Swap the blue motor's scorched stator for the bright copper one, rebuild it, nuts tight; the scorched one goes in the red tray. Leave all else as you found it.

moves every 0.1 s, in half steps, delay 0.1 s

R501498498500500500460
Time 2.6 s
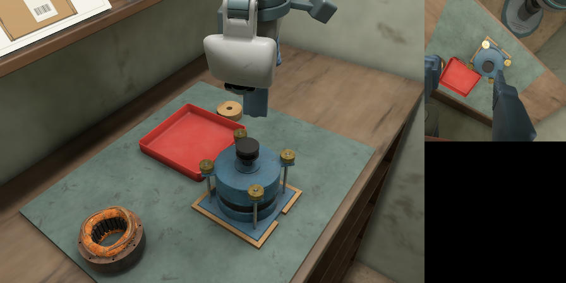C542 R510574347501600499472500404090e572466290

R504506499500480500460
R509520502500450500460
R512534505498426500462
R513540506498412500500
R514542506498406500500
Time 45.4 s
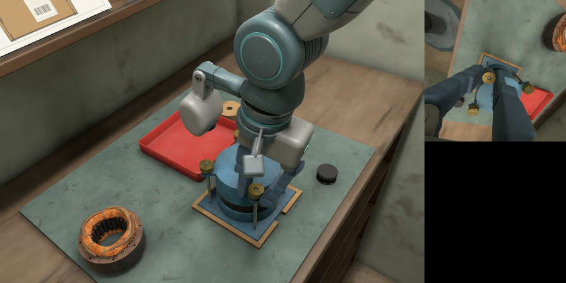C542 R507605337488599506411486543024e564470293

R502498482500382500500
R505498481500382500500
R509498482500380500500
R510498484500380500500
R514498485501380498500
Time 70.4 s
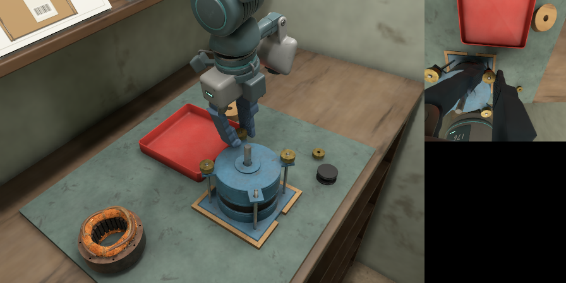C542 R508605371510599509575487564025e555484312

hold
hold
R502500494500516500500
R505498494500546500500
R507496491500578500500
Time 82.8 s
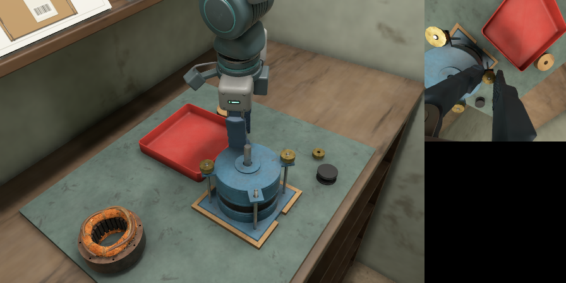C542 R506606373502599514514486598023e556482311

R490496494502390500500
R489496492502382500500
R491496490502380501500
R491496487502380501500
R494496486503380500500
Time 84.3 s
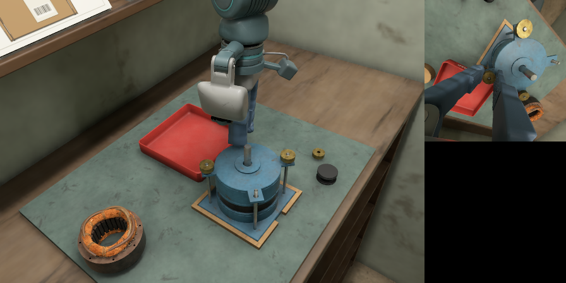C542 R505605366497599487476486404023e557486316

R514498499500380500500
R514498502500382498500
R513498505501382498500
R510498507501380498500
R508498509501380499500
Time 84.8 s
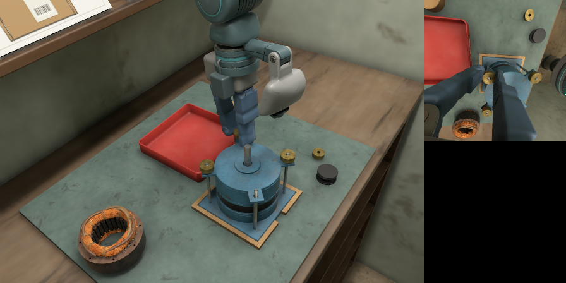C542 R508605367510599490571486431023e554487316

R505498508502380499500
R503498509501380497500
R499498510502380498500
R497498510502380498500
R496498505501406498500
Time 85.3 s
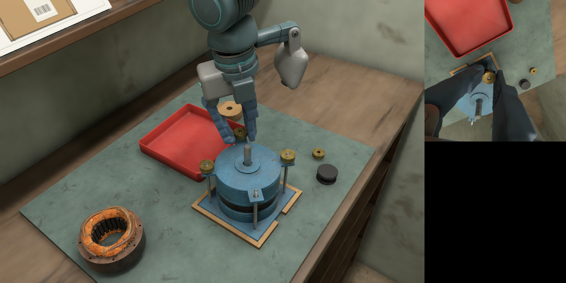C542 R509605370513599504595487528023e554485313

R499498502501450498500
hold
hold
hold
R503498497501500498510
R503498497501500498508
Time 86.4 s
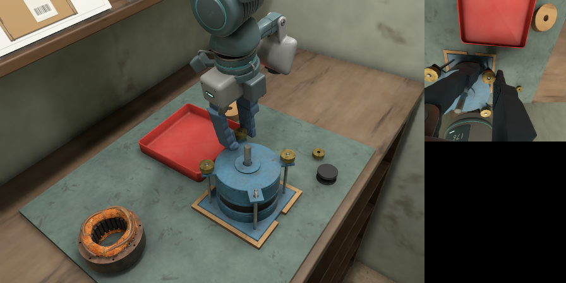C542 R509606371511599509575486565031e555484312

R505494494500546500500
R509494489500578500500
R507496485500602500500
R505498483500614500500
R502498482500616502500
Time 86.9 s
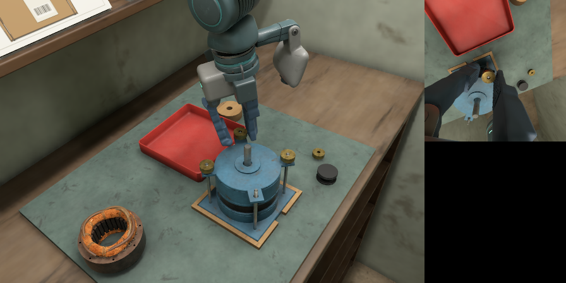C542 R509605370514599502598486513031e554485313

R498496482500618502500
R495496485498618500500
R492498486498618501500
R491500487498618501500
R488496489499618501500
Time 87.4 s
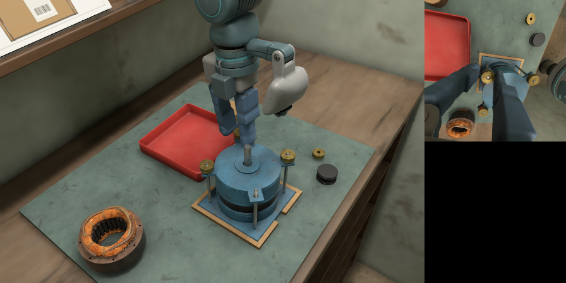C542 R508605366509599489561486422031e555487315

R488496493499618502500
R486496497500616500500
R486498500500616500500
R486496503500618502500
R489496505501618502500
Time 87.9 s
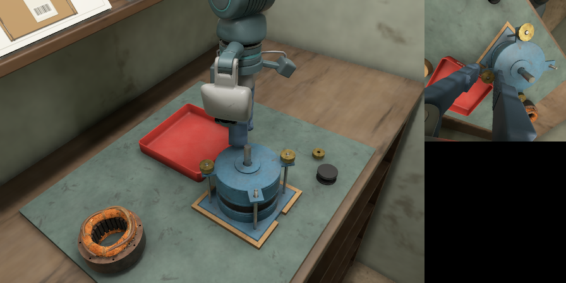C542 R504605366496599487464486408031e557485316

R490496507499618503500
R491498510500618503500
R494498513499618502500
R498496513500618500500
R501496513500618500500
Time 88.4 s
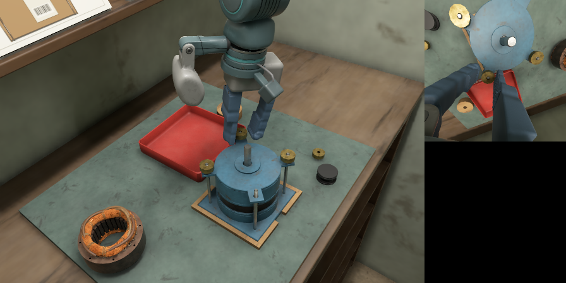C542 R502605369486599497402486484031e559483314

R503496512502616502500
R508498511500616502500
R510496509500618500500
R513496509500618500500
R514496506500618500500
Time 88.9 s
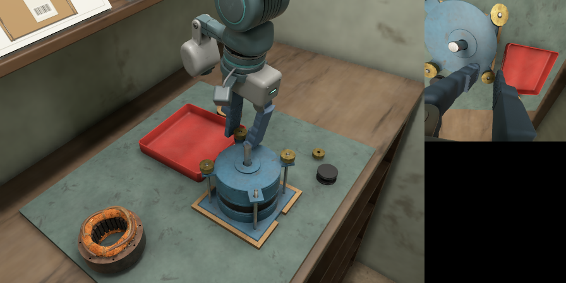C542 R503605372491599510436487576031e559481311

R516498501500618500500
R516500498500620500500
R513500496502594500500
R510500496502550500500
R505498495
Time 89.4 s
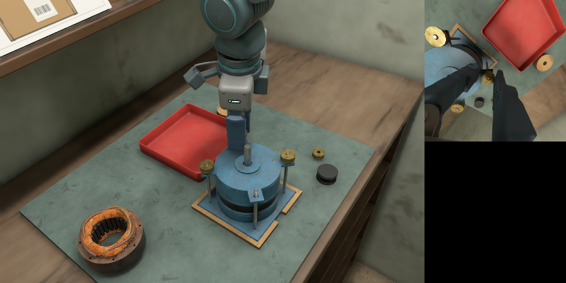C542 R506605373503599514522486596031e556482311

hold
hold
R501498496500500500469
hold
hold
hold
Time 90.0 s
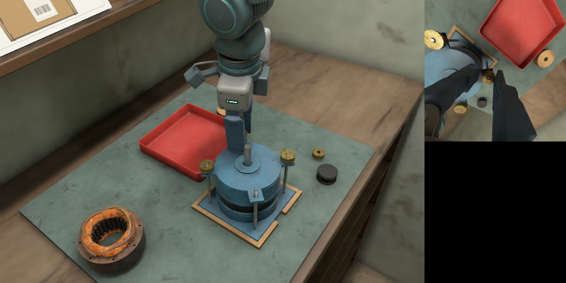C542 R507605373503599514525486596025e556482310

hold
hold
R499498498500486500500
R497496497500464500500
R493496497500436500500
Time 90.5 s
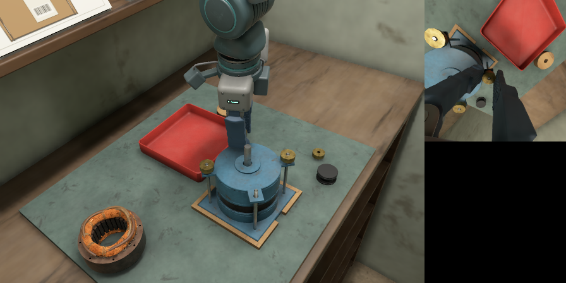C542 R506605373502599514518486597024e556482310

R491496495500406500500
R488496492500388498500
R489496490502382498500
R492496488502380501500
R493496486502380501500
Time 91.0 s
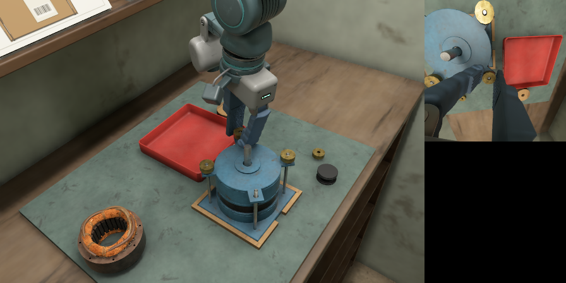C542 R504605372492599511437487577024e558481311

R496496484500380500500
R496496483500380500500
R500496483500380500500
R503496483502380500500
R507496484502380500500
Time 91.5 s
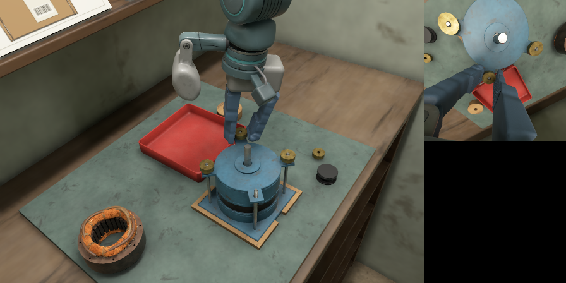C542 R502605369487599497402486483024e559482313

R509496484500382500500
R512496486500382500500
R513496487500380500500
R515496490500380500500
R515496495499380498500
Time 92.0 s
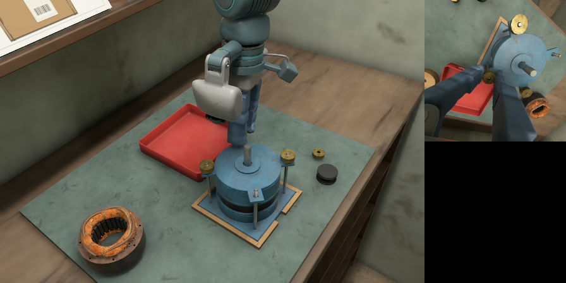C542 R504605366495599487466486407024e558485316

R515496496499380498500
R516496499500380500500
R514496502500382500500
R513496505501382498500
R510496507501380498500
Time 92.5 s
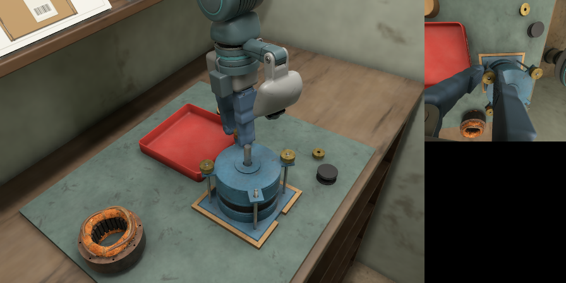C542 R508605367509599489563486424024e555487316

R508496509501380499500
R505496508502380499500
R503496509502380499500
R499494510500380500500
R497492510500380500500
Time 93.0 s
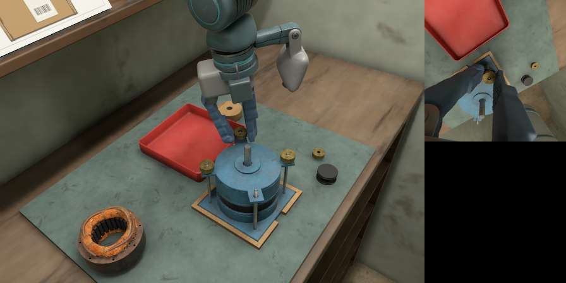C542 R509605370514599502597486517024e554485313

R496490507502406501500
R499492502502450501500
hold
hold
hold
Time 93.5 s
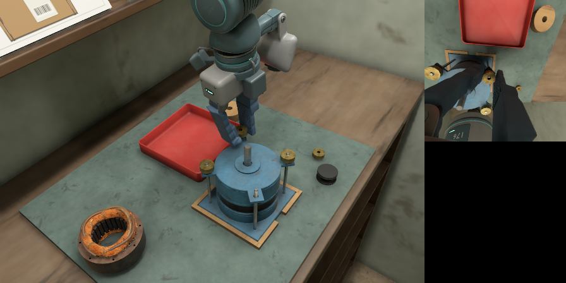C542 R508604371510599509575486565024e555483311

R507480498500508500500
R518466500500518500500
R550464505500546500500
R580482511500576500500
R584524513500598500500
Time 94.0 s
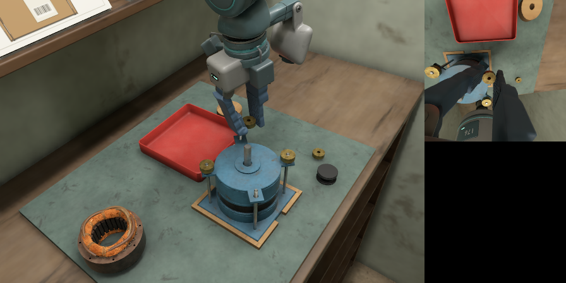C542 R515599372512599506587487547024e558481310

R570564510500606500500
R554596506498608500500
R546604503500604500500
R539594502500590500500
R530576500500570500500
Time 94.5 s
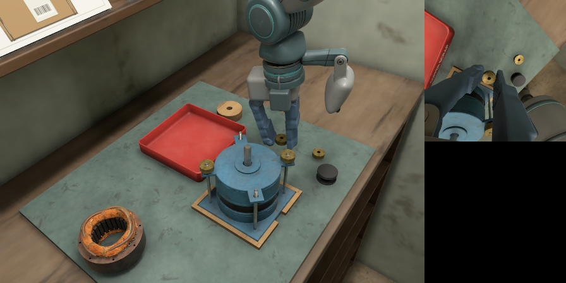C542 R530619375513599494590486460024e561487321

R518554499500542500500
R508538497502518499500
R502516499
hold
hold
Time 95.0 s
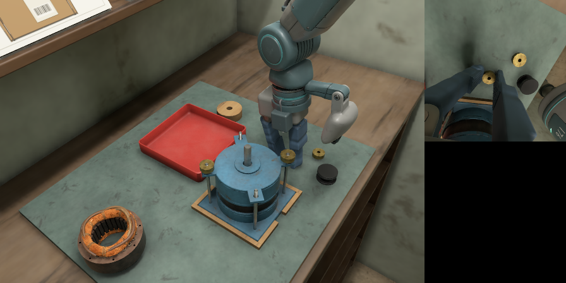C542 R533630375511599491577486437024e560494328

R502500496500500500510
R502500496500500500507
hold
hold
R500502500
hold
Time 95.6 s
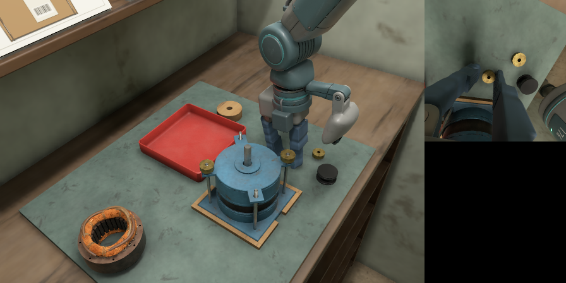C542 R533630375511599491577486437030e560494328

hold
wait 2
R502480496500502500500
R499456493500510500500
R486424486500540500500
R469402477500572500500
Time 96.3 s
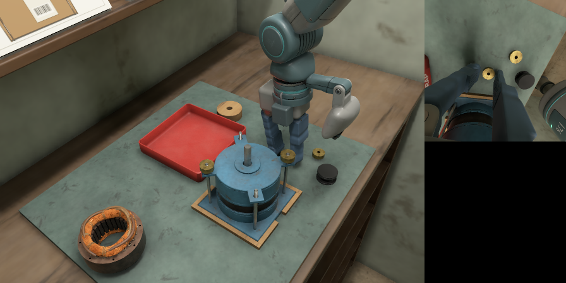C542 R533624374510599491573486433031e561492327

R457384473500592500500
R453382469499600502500
R447390468497604501500
R439406465498604501500
R423432456498604502500
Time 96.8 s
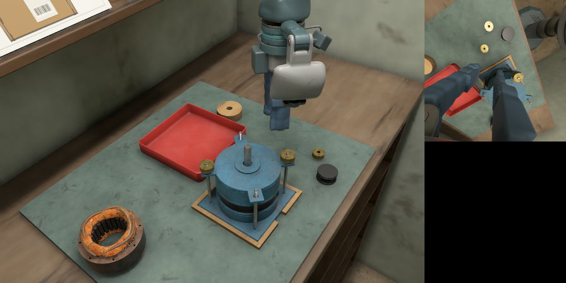C542 R521597368500599486499486401031e566480315

R408456447498604502500
R395480439499604502500
R391494439498602501500
R402514444498602501500
R420532457500598503500
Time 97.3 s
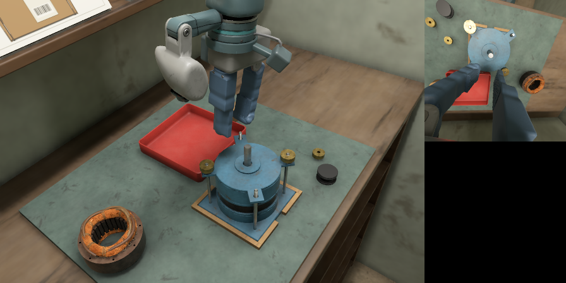C542 R496590354490599491422487439031e562476304

R453546473501582503500
R477548486501562503500
R495532495499536502500
R500512498500514502500
hold
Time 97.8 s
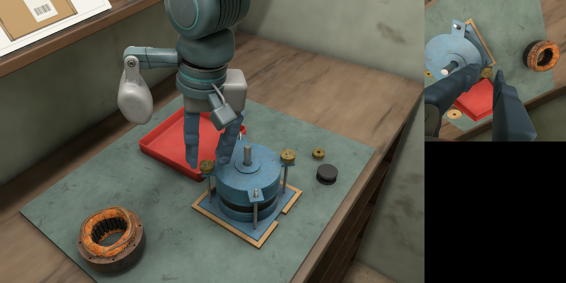C542 R487600350487599498401487490031e554479302

hold
hold
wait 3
R502512496
R502526498
R504530498
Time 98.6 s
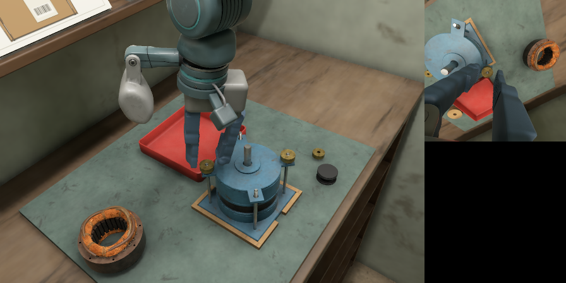C542 R487601350486599498402486490031e554479303

R504522498
hold
hold
hold
R500500498500500500469
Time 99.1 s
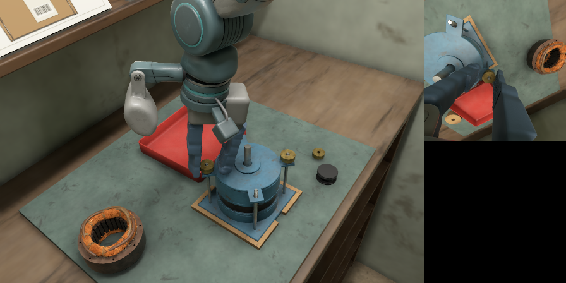C542 R487606350486599498402486490031e553481304

hold
hold
hold
hold
R500498496
R500498496500496500500
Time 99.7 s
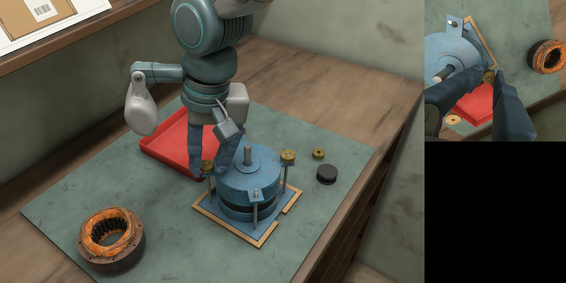C542 R488606350486599498402486490023e553481305

R501498494500476500500
R503498492502452500500
R504498488502418500500
R507498487502394500500
R510498487500382500500
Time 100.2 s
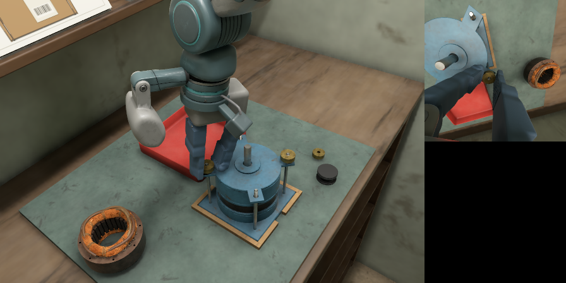C542 R488606349488599493413487452023e552482305

R511498488500382500500
R513498490500382500500
R512498493500382500500
R513498495502382499500
R514498498502382500500
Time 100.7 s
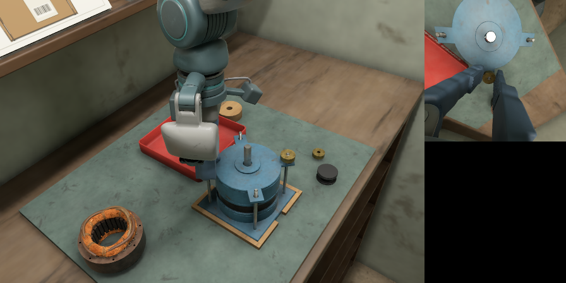C542 R491606347499599486497486401023e550484307

R514498501500382500500
R512498501501382498500
R512498504501382498500
R509498505501382498500
R506498508500382500500
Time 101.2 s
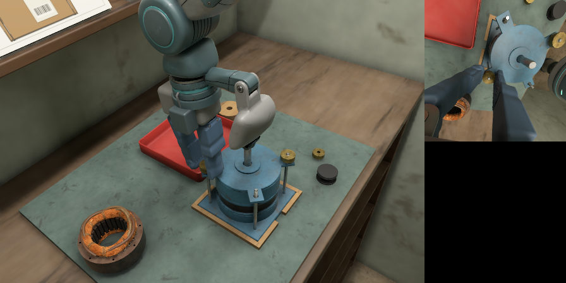C542 R494606349512599492583486447023e547486306

R504498507500382500500
R502498508502382499500
R498498508502382500500
R497498508500382498500
R496498505501390498500
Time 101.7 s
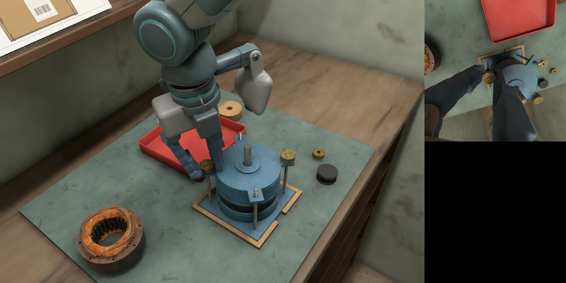C542 R494606352512599506589487544023e547484304

R497498501501428498500
hold
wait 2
R503498495502500499510
R503498495502500499508
hold
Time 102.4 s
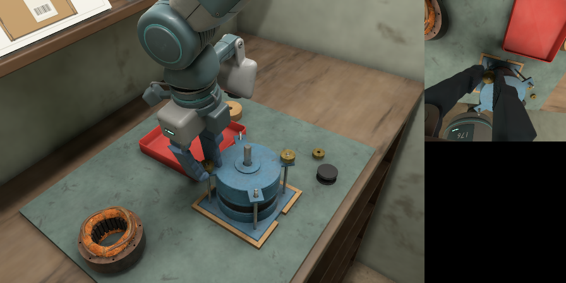C542 R493606353509599510563487577023e548483302

hold
hold
hold
R503496495501518502500
R508496494501548502500
